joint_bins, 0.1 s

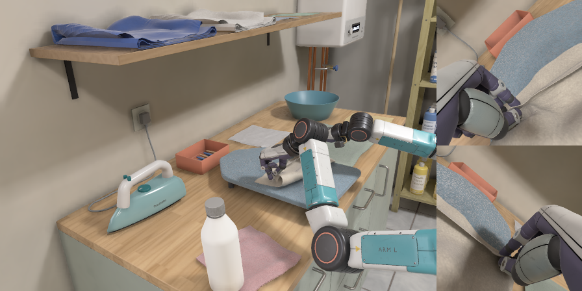R joints 76 21 -60 72 -145 47 -149, 777 -26 930, 40 14 -91, 85 31 42, 0, tips 15 45 122, 20 54 121, 2 48 123, -13 48 120, -27 49 106. L joints 60 12 -24 85 2 -95 37, 709 172 930, 14 5 -99, -93 -34 -14, 0, tips 19 -47 121, 24 -59 122, 6 -47 123, -8 -29 64, -17 -31 56. Torso joints 308. Camera -94 780 1459, 82 -43 -39, -48 -87 -5

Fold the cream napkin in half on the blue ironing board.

128 128 128 128 128 128 128 0 128 128 128 128 128 128 128 128 128 128 128 128 128 128 128 128 128 128 128 128 128 128 0 128 128 128 128 128 128 128 128 128 128 128 128 128 128 128 128
